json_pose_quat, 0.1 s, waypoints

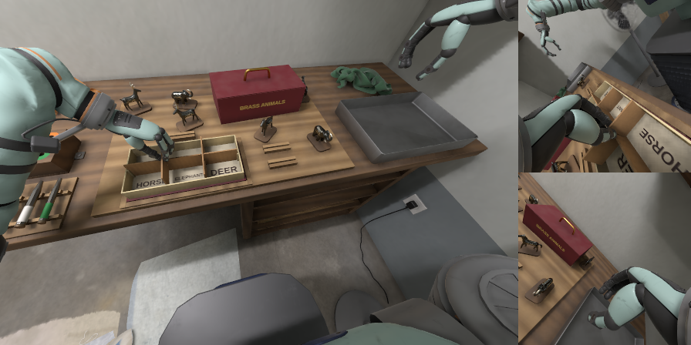R 469 -410 247, 0 0 -100, 100 0 0, 32, tips 13 17 104, 18 62 105, 4 62 105. L 486 116 77, -1 -6 -100, 8 99 -6, 0, tips 13 -33 105, 18 -46 106, 3 -45 106. Base. Camera 199 -22 399, 52 -18 -84, -24 -97 6
{"right": {"position": [0.469, -0.410, 0.247], "rotation": [0.001, -0.707, -0.707, 0.000], "gripper": 0.032, "thumb": [0.013, 0.017, 0.104], "index": [0.018, 0.062, 0.105], "middle": [0.004, 0.062, 0.105]}, "left": {"position": [0.486, 0.116, 0.077], "rotation": [0.006, -0.040, -0.999, 0.031], "gripper": 0.000, "thumb": [0.013, -0.033, 0.105], "index": [0.018, -0.046, 0.106], "middle": [0.003, -0.045, 0.106]}, "base": [0.000, 0.000, 0.000]}

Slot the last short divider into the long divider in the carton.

{"right": {"position": [0.470, -0.411, 0.247]}, "left": {"position": [0.486, 0.116, 0.076], "rotation": [0.005, -0.037, -0.999, 0.032], "gripper": 0.014, "thumb": [0.013, -0.025, 0.105], "index": [0.018, -0.053, 0.106], "middle": [0.003, -0.053, 0.106]}}
